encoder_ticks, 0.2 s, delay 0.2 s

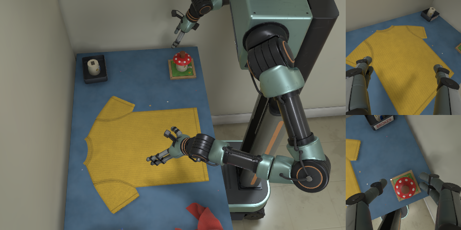R joints -41 29 143 7 -78 129, 301 -303 197, 41 -10 -91, -27 -96 -2, 69, tips 0 -44 145, 12 42 146, -12 43 146. L joints -39 46 127 51 -37 77, 359 241 187, 54 -45 -71, -54 -83 12, 126, tips 0 75 145, 12 -74 147, -12 -74 147. Torso joints 857. Base. Camera 348 899 1321, -2 -57 -82, -100 1 1
1585,2378,3675,2127,1162,3520,69,0,-44,145,12,42,146,-12,43,146,1599,2569,3496,2625,1628,2921,126,0,75,145,12,-74,147,-12,-74,147,857,0,0,2048

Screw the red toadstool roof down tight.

done
